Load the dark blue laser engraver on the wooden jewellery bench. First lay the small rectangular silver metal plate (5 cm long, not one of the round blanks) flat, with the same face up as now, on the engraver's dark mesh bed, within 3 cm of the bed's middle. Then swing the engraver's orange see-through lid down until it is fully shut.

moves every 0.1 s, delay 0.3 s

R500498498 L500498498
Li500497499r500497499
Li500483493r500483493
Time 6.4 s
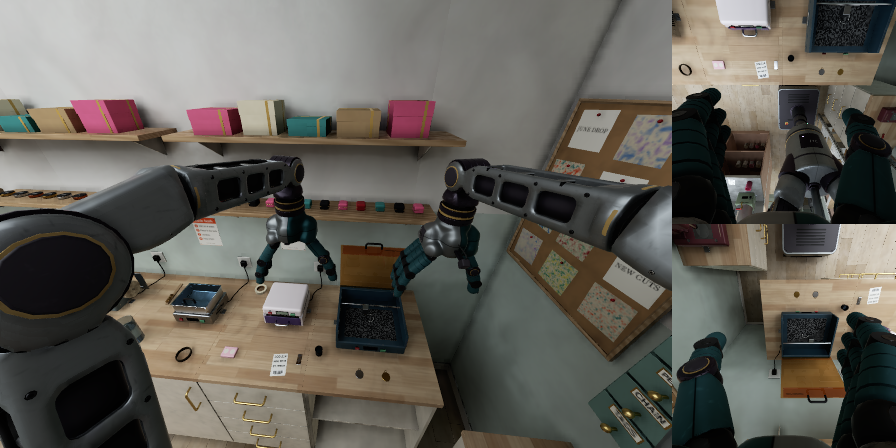C530 R575631377500600500400500509202t500381732i537616735m500616735r463616735e587538265 L466633394500600501600500491202t500620732i537383734m500383734r463383734e428537287

R499499499 L499499499i500472487r500472487
Li500462478r500462478
Li500477485r500477485
Li500481485r500481485
Li500489491r500489491
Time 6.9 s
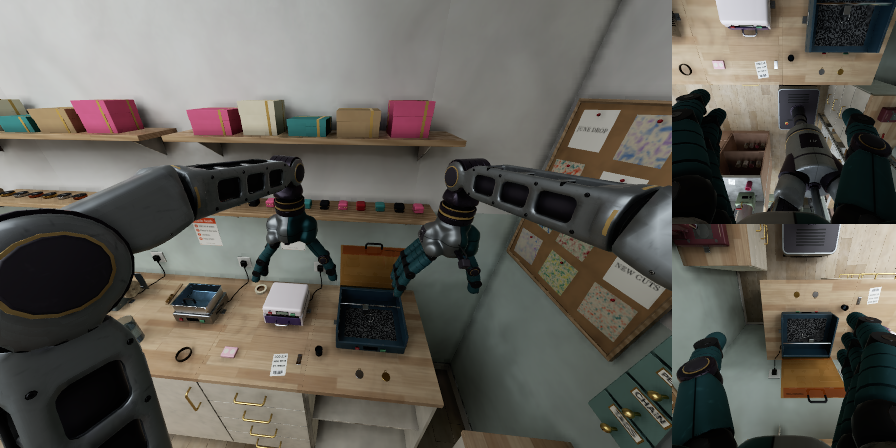C530 R575631377500600499400500509202t500381732i537616735m500616735r463616735e587538265 L466633394500600501600500491202t500620732i537362726m500383734r463362726e428537287

R500498498
Lt500499500m500501500
R502498498t500506500i500494500m500494500r500494500 L499503499t500494500m500506500
R506498498t500511500i500489500m500489500r500489500 L498510499t500488500m500512500
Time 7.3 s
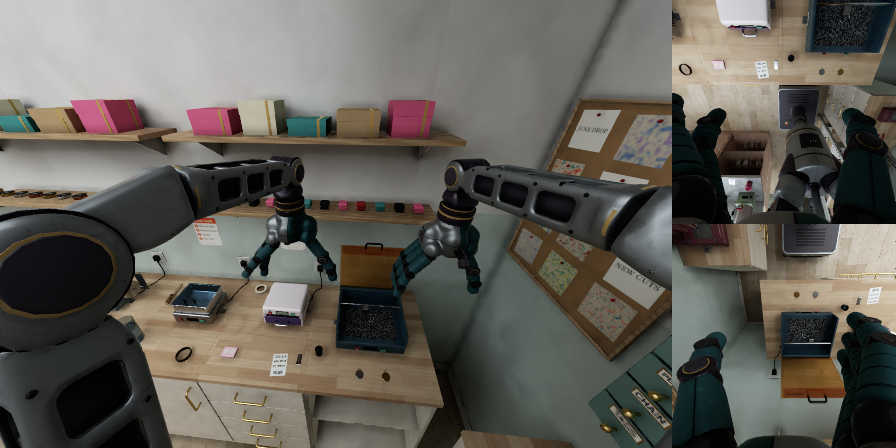C530 R575631377500600499400500509202t500381732i537616735m500616735r463616735e587538265 L466633394500600501600500491202t500620732i537337708m500383734r463337708e428537287

R511498498t500511500i500489500m500489500r500489500 L497521500t500489500m500512500
R515499497t500509499i500489499m500489499r500489499 L496531501t500490500m500511500
R518499497t500507499i500489499m500489499r500489499 L495540501t500493500m500511500
R521499497t500506500i500489500m500489500r500489500 L494546501t500494500m500511500
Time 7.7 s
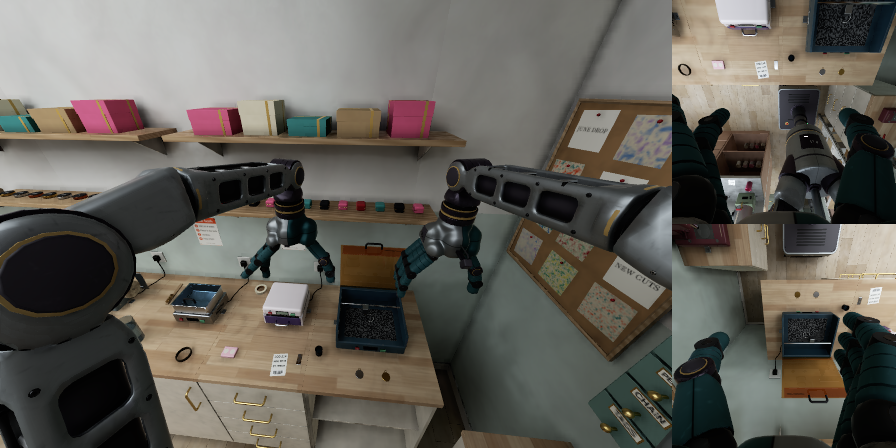C530 R576631377500600499400500509191t500389733i537608735m500608735r463608735e587538265 L465636394500600500600500491191t500611732i537336707m500392735r463336707e428538288

R520498497t500506500i500488500m500488500r500488500 L493549501t500494500m500511500
R518498496t500507500i500487500m500487500r500487500 L492551501t500493499m500511500
R513498497t500508500i500488500m500488500r500488500 L493551501t500492499m500511500
R510498497t500509499i500488500m500488500r500488500 L493550501t500492499m500511500
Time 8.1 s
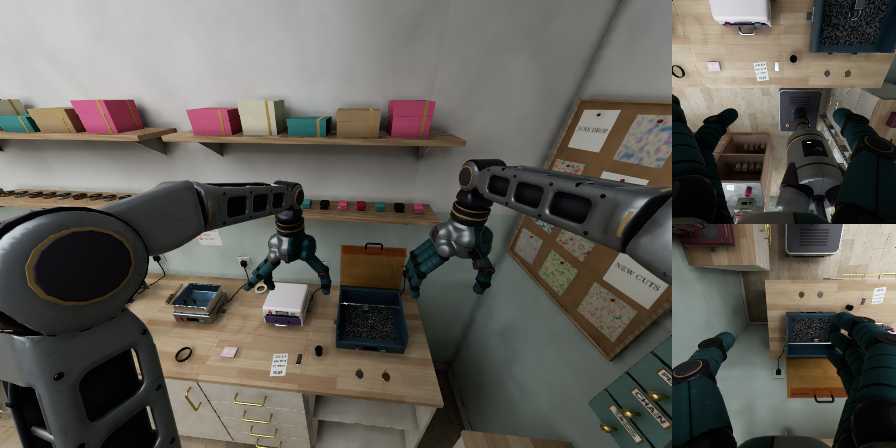C530 R583631376500600499400500509171t500397732i537596734m500596734r463596734e588538264 L464651395500600500600500490171t500603733i537336707m500404735r463336707e429539291

R505499498t500509499i500487500m500487500r500487500 L493550501t500492500m500512500
Rt500510500i500488500m500488500r500488500 L493550502t500491500m500512500
Rt500511500i500488500m500488500r500488500 L493551501t500491500m500512500
Rt500512500i500495500m500495500r500495500 L493551501t500490500m500512500
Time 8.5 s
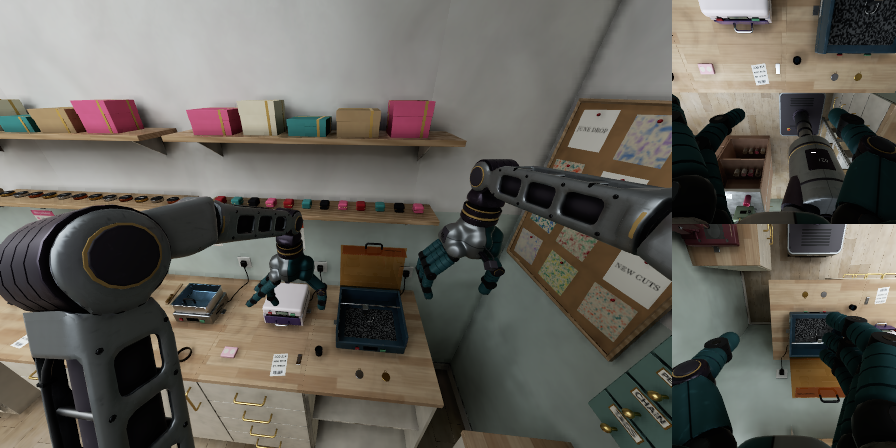C530 R589631375500600499400500509145t500407732i537580734m500580734r463580734e589539263 L461675396500600499600500490146t500593732i537336707m500419735r463336707e430542298

Rt500512500i500496500m500496500r500496500 L493550501t500490500m500512500
Rt500512500i500498500m500498500r500498500 L494550502t500490500m500512500
Rt500512500 L494550502t500490500m500512500
Rt500505500i500495500m500495500r500495500 L494551501501500500500t500490500m500512500
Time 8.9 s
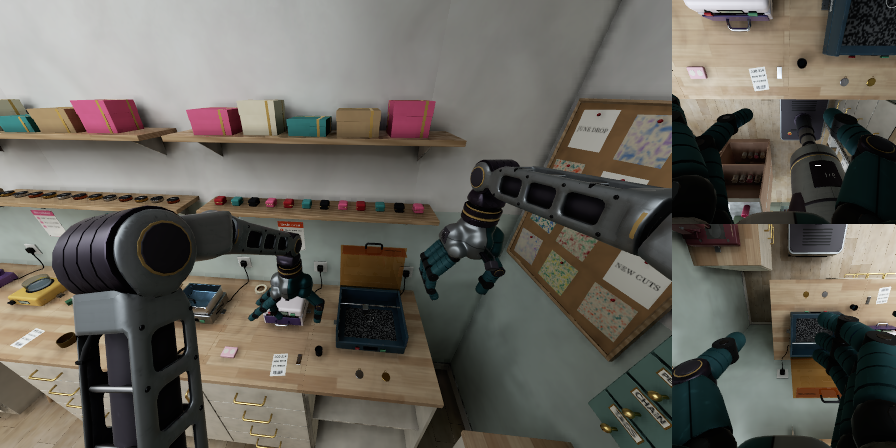C530 R590632375500600500400500509121t500418732i537568734m500568734r463568734e589539263 L458697397500600499600500490122t500584732i537336707m500433735r463336707e432546307

Rt500501500i500499500m500499500r500499500 L494551501t500490500m500512493
Rt500502500i500499500m500499500r500499500 L494551502t500489500m500512486e503525530
Ri500502500m500502500r500502500 L494550502t500488500m500511481e502526530
Rt500503500 L494550501t500488500m500511482e503528530
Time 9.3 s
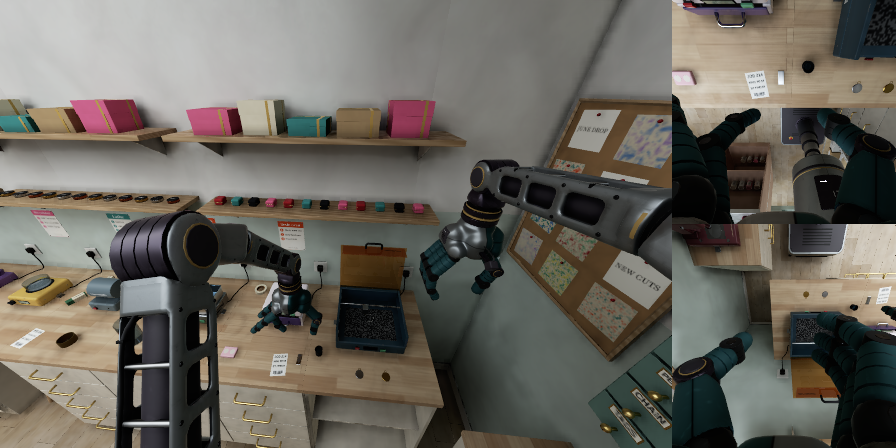C530 R590632375500600500400500509107t500429732i537565734m500565734r463565734e589539263 L456718398500600499600500490097t500573732i537336707m500448735r463336707e434554318

Ri500501500m500501500r500501500 L494550502t500488500m500511489
L494551501t500488496m500509495
L496550501t500488490m500502499
L496549501t500488484m500503499
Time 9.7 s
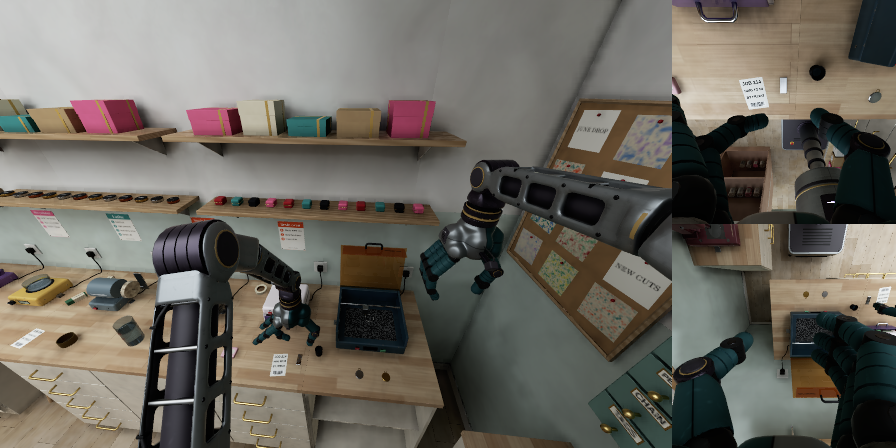C530 R590632375500600500400500509107t500431732i537566734m500566734r463566734e590539263 L454740399500600498600500490068t500560732i537336707m500464713r463336707e436564330

L497543501t500488480m500502500
L497536501t500489484
L498526500t500491491
L499518500t500494497
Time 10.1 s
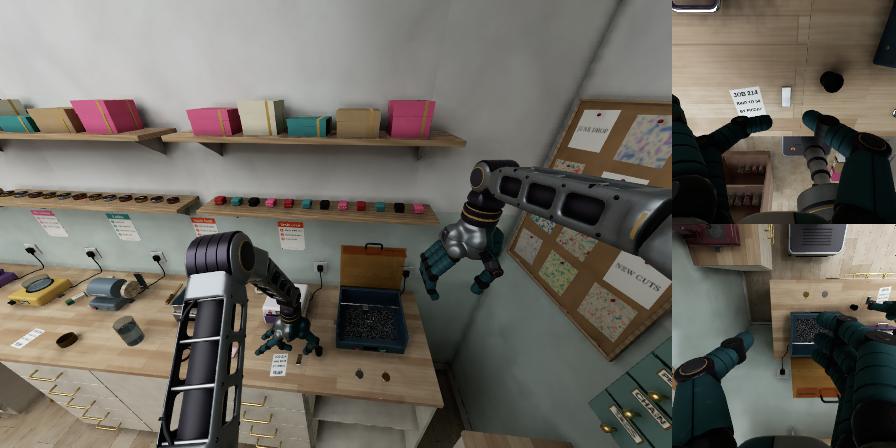C530 R590632375500600500400500509106t500431732i537566734m500566734r463566734e589539263 L452761400500600498600500490047t500544721i537336707m500470711r463336707e438577341

L500509500t500501505i500501500m500503499r500501500
Lt500501505i500504504m500511495r500504504
Lt500503500i500500499m500499500r500500499
Lt500497497m500497501
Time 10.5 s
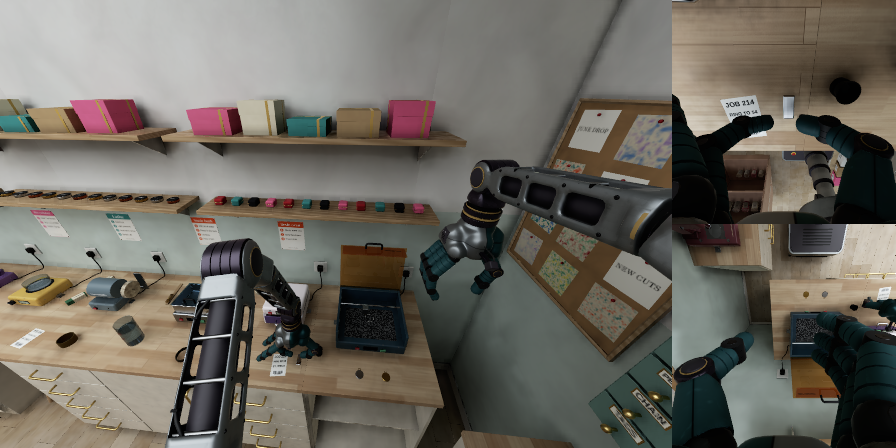C530 R590632375500600500400500509106t500431732i537566734m500566734r463566734e590539262 L451772400500600499600500490034t500533707i537336707m500471711r463336707e439586347

Lt500496497i500498498r500498498
hold
hold
R499497498 L499498498
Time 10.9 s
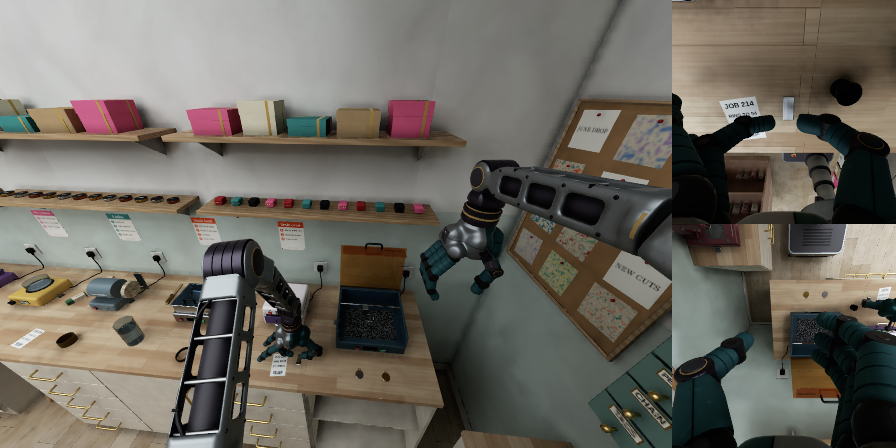C530 R590632375500600499400500509106t500431732i537566734m500566734r463566734e589539263 L451772401500600500600500490034t500535709i537337707m500473710r463337707e440587348

R499496497 L499497498
hold
R499498498
hold
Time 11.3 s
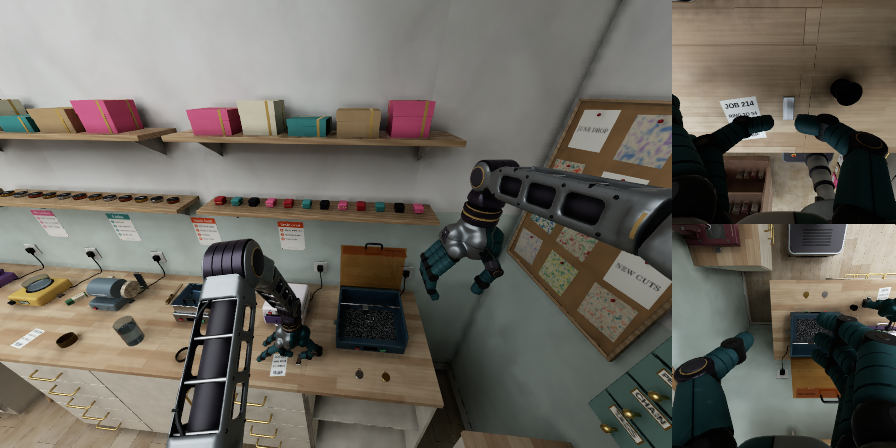C530 R590631375500600499400500509106t500431732i537566734m500566734r463566734e589539263 L451772400500600500600500490032t500532708i537336706m500472710r463336706e440587347

hold
L500499499
L501501498
L502503498
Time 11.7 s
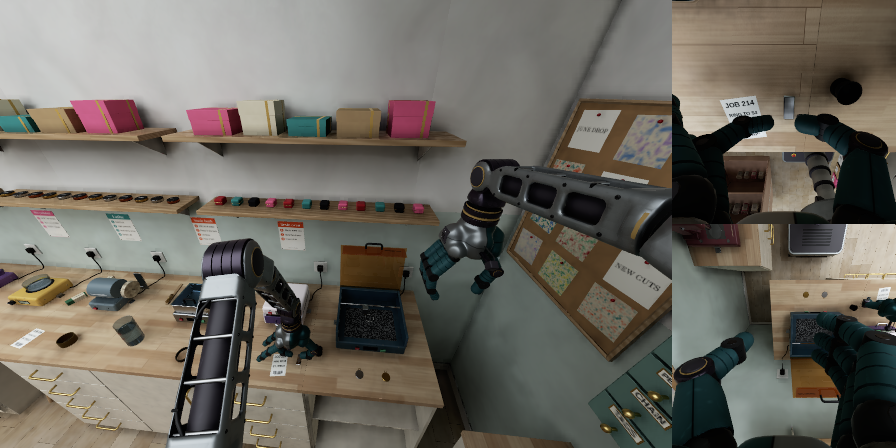C530 R589631375500600499400500509106t500431732i537566734m500566734r463566734e589538262 L451772400500600500600500490032t500532708i537336706m500472710r463336706e440586347

L502504498
L502503499
L502503498
L502504498
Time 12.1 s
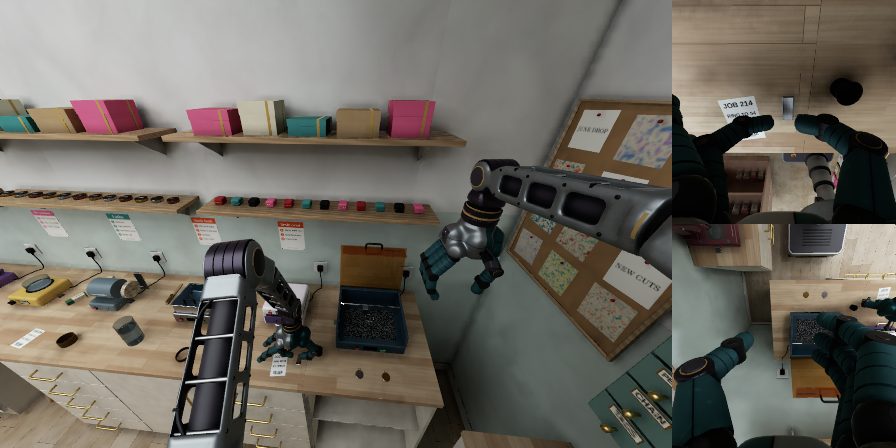C530 R589631375500600499400500509106t500431732i537566734m500566734r463566734e589539262 L452773400500600500600500490032t500532708i537336706m500472710r463336706e440587348

L501504498
L501503499
L502503499
L502503499e499508504
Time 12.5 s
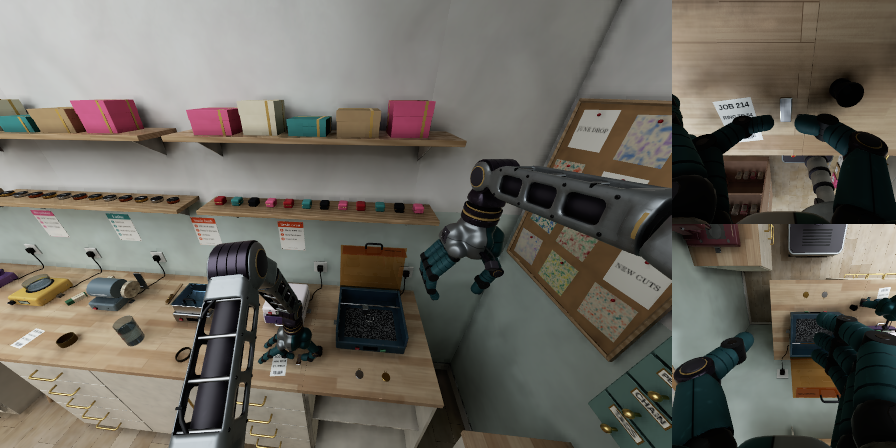C530 R589631375500600499400500509106t500431732i537566734m500566734r463566734e589539262 L453775400500600500600500490032t500532708i537336706m500472710r463336706e441588349

L501504498
L499504499
L500505499
L500505499
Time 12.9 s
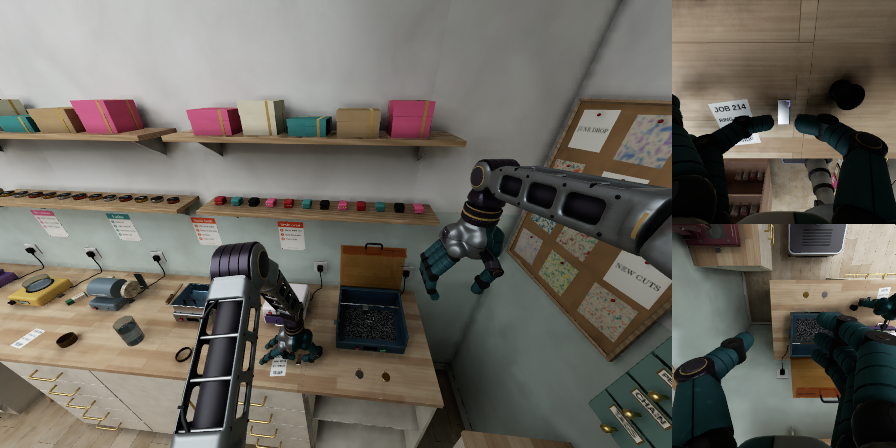C530 R589631375500600499400500509106t500431732i537566734m500566734r463566734e589538262 L453777400500600500600500490032t500532708i537336706m500472710r463336706e442590350

L500505498
L499504499
L499504499
L500498499
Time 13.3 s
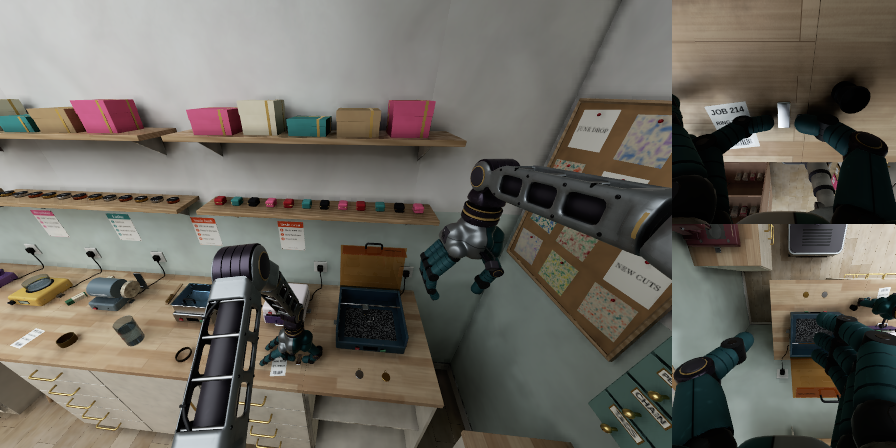C530 R589631375500600499400500509106t500431732i537566734m500566734r463566734e589538262 L454780399500600500600500490032t500532708i537336706m500472710r463336706e442592351

hold
hold
L499499499
hold
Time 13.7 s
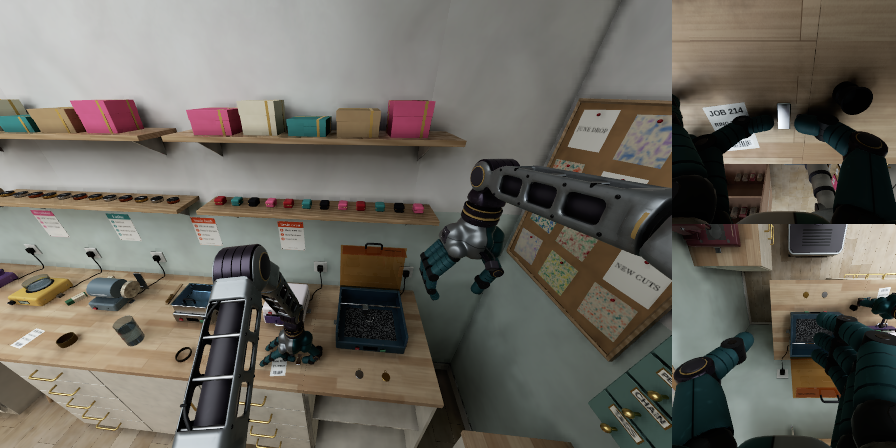C530 R589631375500600499400500509106t500431732i537566734m500566734r463566734e589538263 L453780400500600500600500490032t500531708i537336706m500472710r463336706e442593351

hold
Lt500499500
Lt500494500m500505500
hold
Lm500505500
Lt500497500m500505500
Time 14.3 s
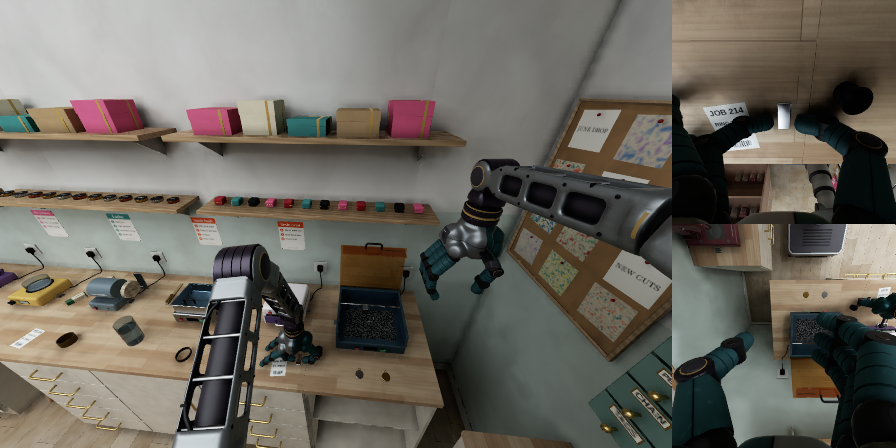C530 R589631375500600499400500509106t500431732i537566734m500566734r463566734e589538262 L453780399500600500600500490032t500531708i537336706m500471710r463336706e442593351

Lt500497500m500505500
Lm500505500
Lt500496500m500505500
Lt500496500m500505500
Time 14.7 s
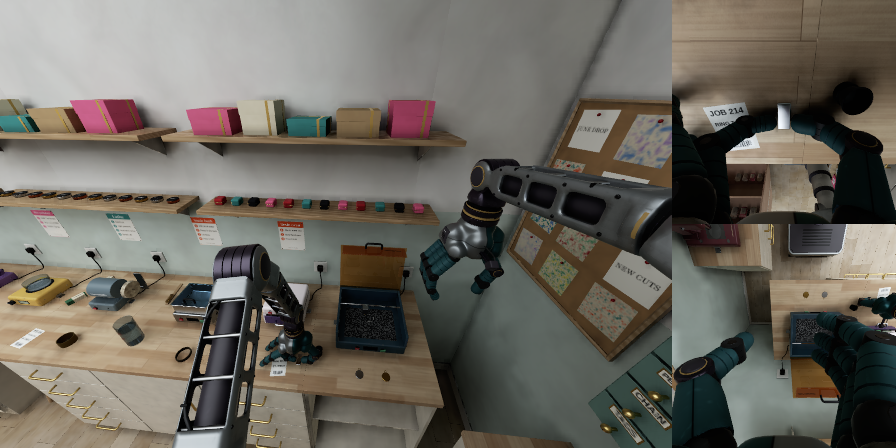C530 R589631375500600499400500509106t500431732i537566734m500566734r463566734e589538262 L453780399500600500600500490021t500526708i537336706m500477710r463336706e442593351

L500499499t500500499i500501501m500501499r500501501
Lt500499498i500508507m500504497r500508507
Li500510508r500510508
Lt500497499i500510508m500505498r500510508
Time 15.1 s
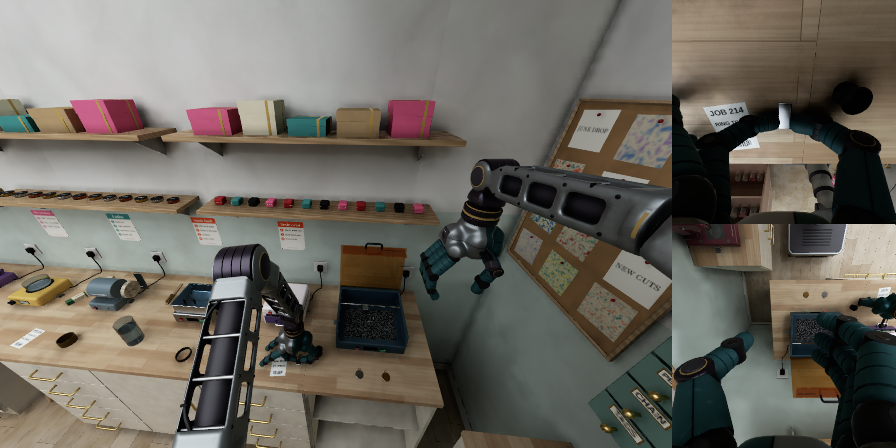C530 R589631375500600499400500509106t500431732i537566734m500566734r463566734e589539262 L453780400500600500600500490014t500523709i537336706m500481711r463336706e442593351

Li500510508r500510508
L500500499i500510507m500504499r500510507
Li500510507r500510507
Li500510507r500511507
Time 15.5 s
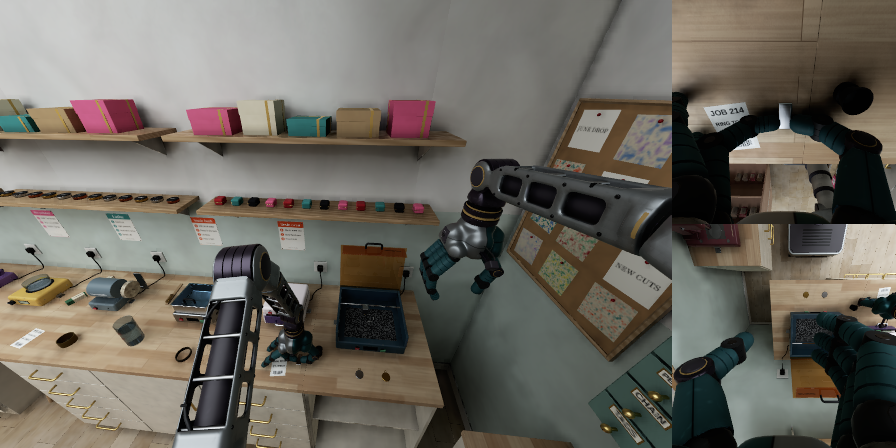C530 R589631375500600499400500509106t500431732i537566734m500566734r463566734e589539262 L453780400500600500600500490014t500524708i537344713m500482710r463345714e442593351

Li500511507r500511507
hold
Li500511507r500511507
L502501498i500511507r500511507
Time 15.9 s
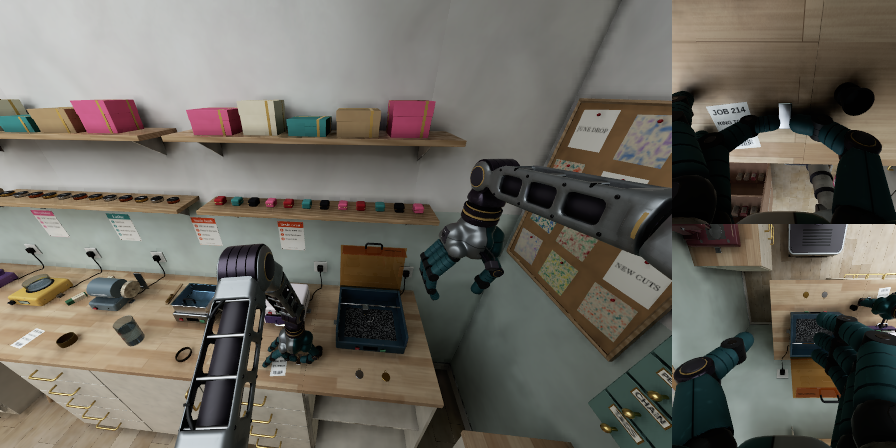C530 R589631375500600499400500509106t500431732i537566734m500566734r463566734e589539263 L453780400498600500600502491013t500523708i537350718m500482710r463351718e444592351

L502497497
L502492497i500511507r500511506
L503485496i500511506r500511506
L505477496i500509505r500508505
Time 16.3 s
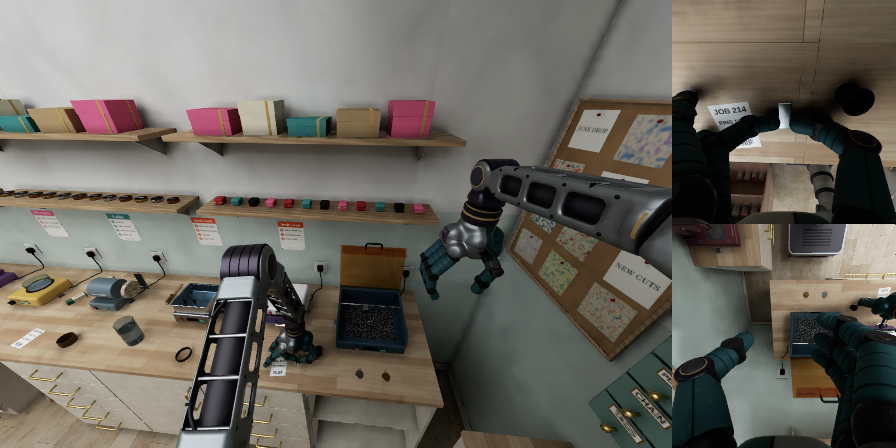C530 R589631375500600499400500509106t500431732i537566734m500566734r463566734e589539263 L453780400497600501599503491013t500523708i537355721m500482710r463355721e446592351

L511469497500499498500
L518465498499498499500
L526462502499498501500
L533460507499497501500
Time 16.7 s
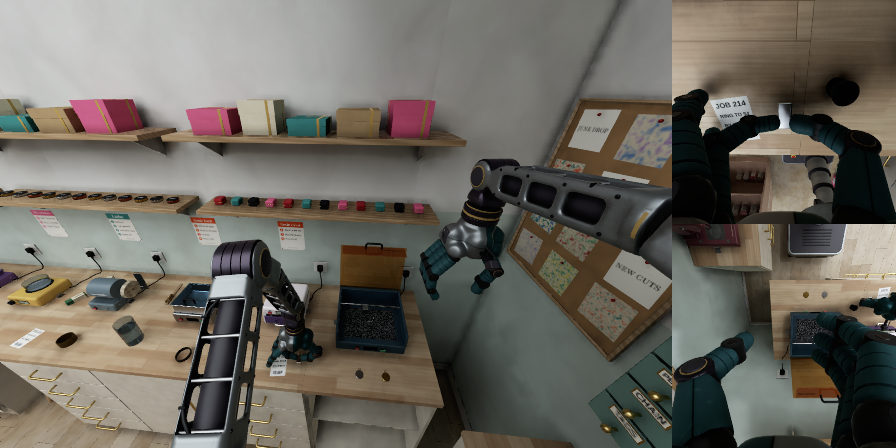C530 R589631375500600499400500509106t500431732i537566734m500566734r463566734e590539262 L455773399499600501600501490013t500523708i537367728m500482710r463367728e444587348

L541460511500497502500
L544462514499497502500e528489491
L547465516499497502500e529495494
L547467518499497502500e529499496
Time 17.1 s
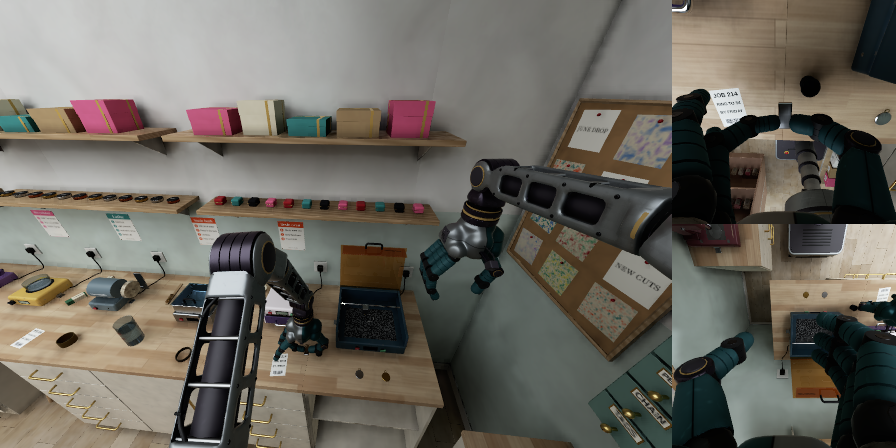C530 R589631375500600499400500509106t500431732i537566734m500566734r463566734e589539263 L466758400499600501600501495013t500523708i537368729m500482710r463368729e449577342

L549470519500498502500e531502498
L550472521500498502500
L550475522500497502500
L551477523501497502500
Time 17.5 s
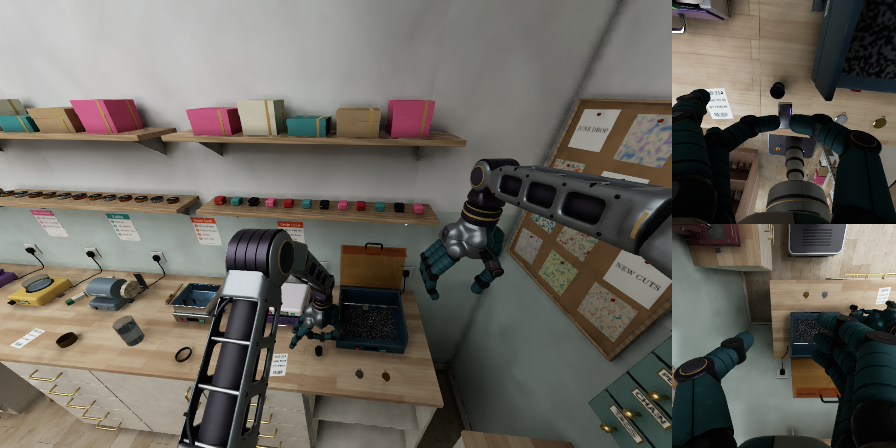C530 R589631375500600499400500509106t500431732i537566734m500566734r463566734e589538263 L484744407496600500600504499013t500523708i537368729m500482710r463368729e460573338

L552480523501497501500
L553483524501497501500
L552487525501497501500
L552492526501498501500
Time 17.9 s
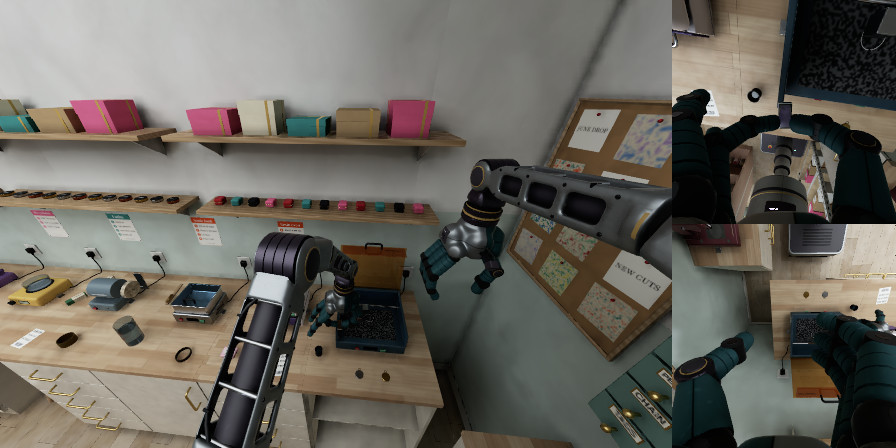C530 R589631375500600500400500509106t500431732i537566734m500566734r463566734e589538262 L505734416493600499600507504013t500523708i537369729m500482710r463368729e473575337

L553500526
L550509526502500500500
L543520522
L534529518
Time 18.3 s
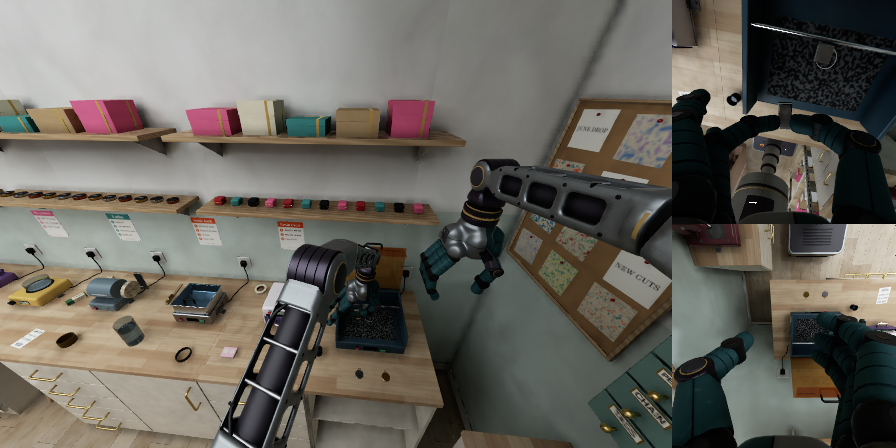C530 R589631375500600500400500509106t500431732i537566734m500566734r463566734e589538262 L526730426491600498599509508013t500523708i537368729m500482710r463368729e487586340

L523539512
L514543508
L507541504
L502534502
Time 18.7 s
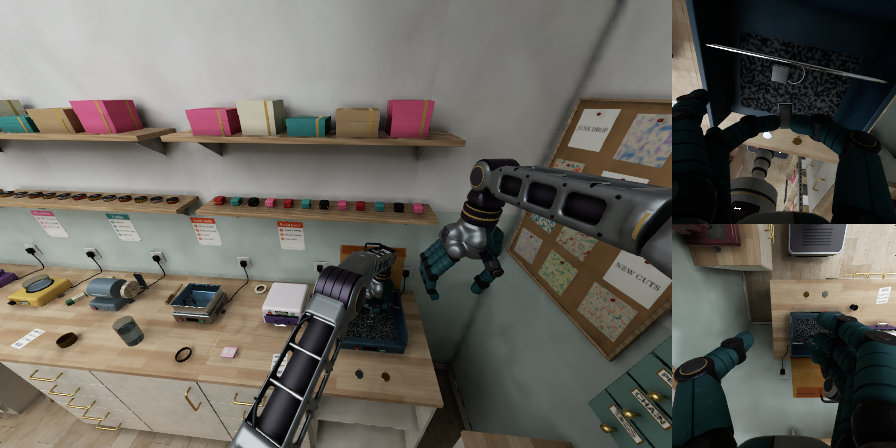C530 R589631375500600500400500509106t500431732i537566734m500566734r463566734e588538262 L542739435490599497599510508013t500523708i537369729m500482710r463368729e499607345

L500523500
L499515499
hold
hold
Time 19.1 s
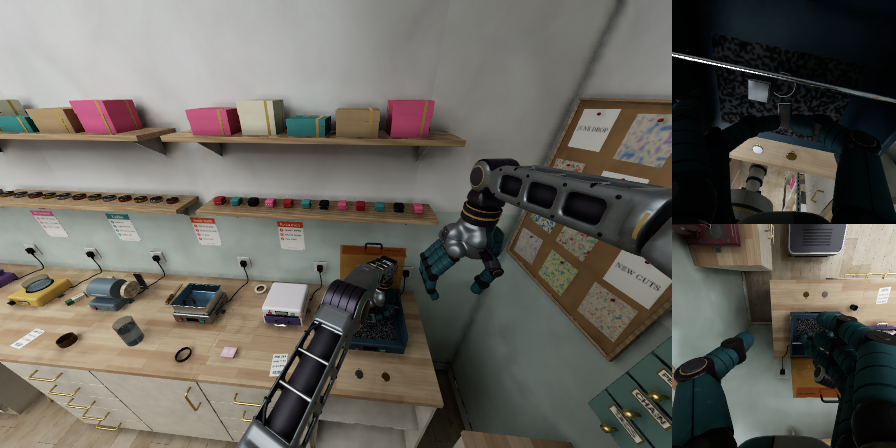C530 R589631375500600500400500509106t500431732i537566734m500566734r463566734e589538262 L546755437490600498599510508013t500523708i537369729m500482710r463368729e503621348

L499498499
hold
hold
L498499500
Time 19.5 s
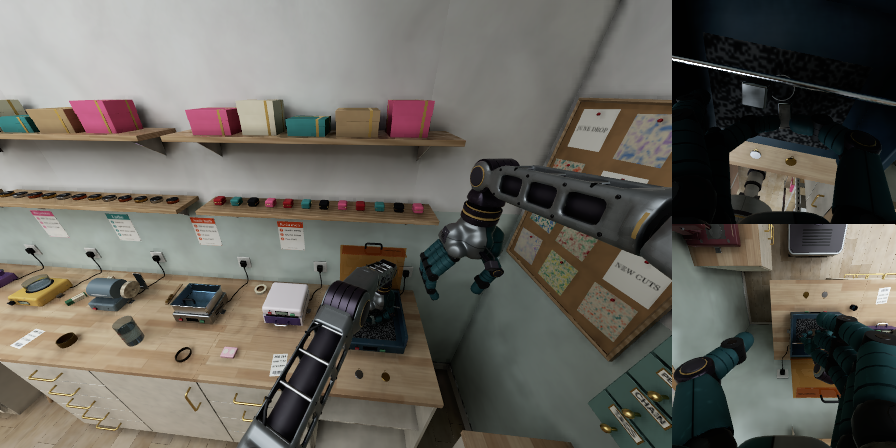C530 R589631375500600499400500509106t500431732i537566734m500566734r463566734e589538262 L546758437491600499599509508013t500523708i537369729m500482710r463368729e503623348

L498500501
L499502502
L499503503500500501500
L499503503
L499503503
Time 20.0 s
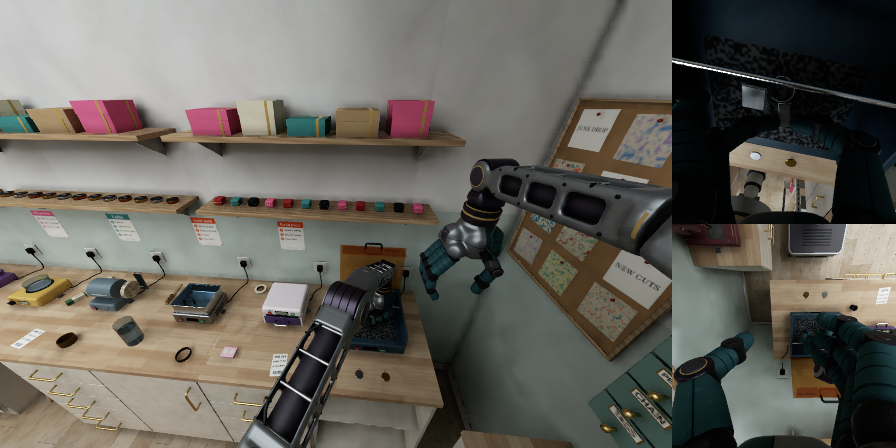C530 R589631375500600499400500509106t500431732i537566734m500566734r463566734e589538262 L546758437491600499599509508013t500523708i537369729m500482710r463368729e503623349

L498502503
L498503502500500501500
L498503503
L499503503
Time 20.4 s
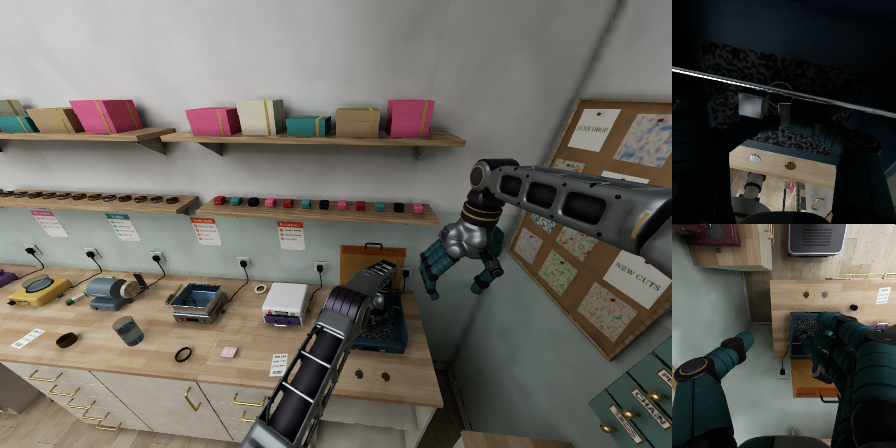C530 R589631375500600499400500509106t500431732i537566734m500566734r463566734e589538262 L546760439490599499599510508013t500523708i537369729m500482710r463368729e504628349

L499502502501500501500
L500502502
L500502501
L498503500
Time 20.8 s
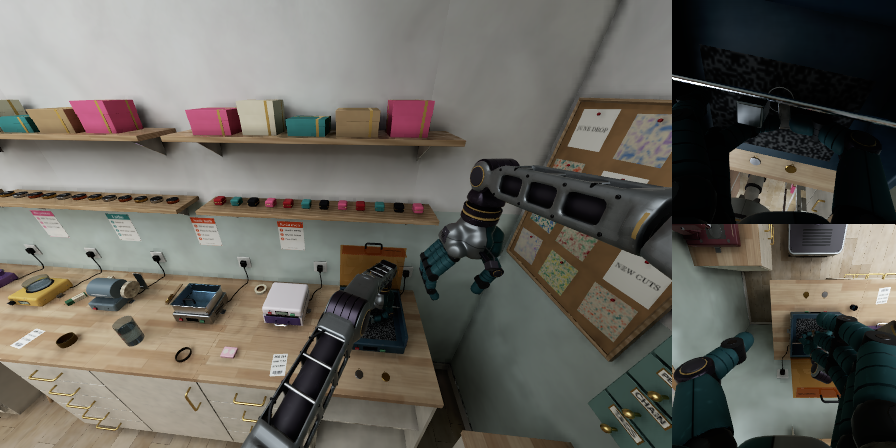C530 R589631375500600499400500509106t500431732i537566734m500566734r463566734e589538262 L546762441489599498599511508013t500523708i537369729m500482710r463368729e505634350

L498504499500500500500
L498502499
L499502498
L498498498
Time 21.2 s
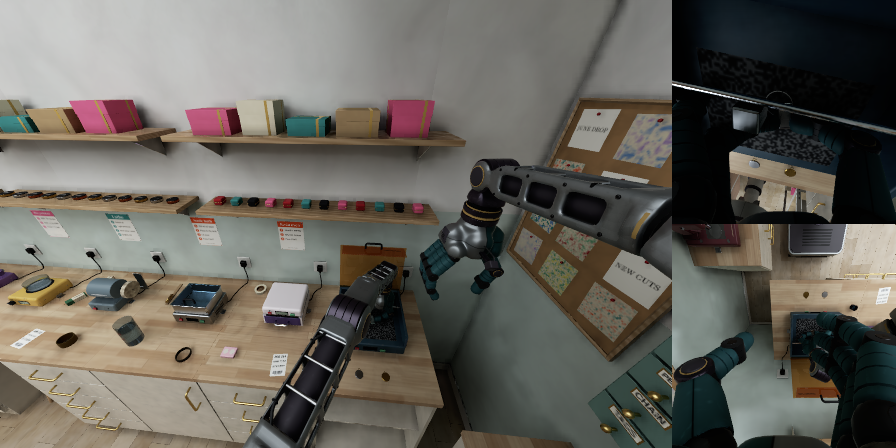C530 R589631375500600499400500509106t500431732i537566734m500566734r463566734e589538262 L546764442488599499599512508013t500523708i537369729m500482710r463368729e505637350

hold
hold
hold
hold
